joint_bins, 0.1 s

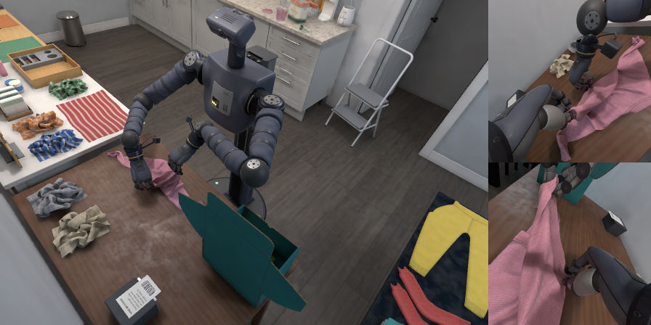R joints 45 30 -57 96 68 -65 -23, 498 -40 30, -4 0 -100, 30 95 -1, 0, tips 16 40 124, 22 52 126, 8 51 125, -13 47 122, -28 49 109. L joints 87 36 -100 138 41 -83 95, 394 47 147, -1 -5 -100, -97 24 0, 0, tips 17 -49 122, 20 -64 125, 5 -45 124, -13 -51 122, -28 -53 110. Torso joints 697. Base. Camera 877 757 1057, -56 -43 -71, -69 72 11

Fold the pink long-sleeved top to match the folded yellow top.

129 129 130 129 128 127 133 1 128 128 128 128 128 128 128 128 128 128 128 128 128 128 128 128 128 128 128 128 128 128 0 128 128 128 128 128 128 128 128 128 128 128 128 128 128 128 128 128 128 128
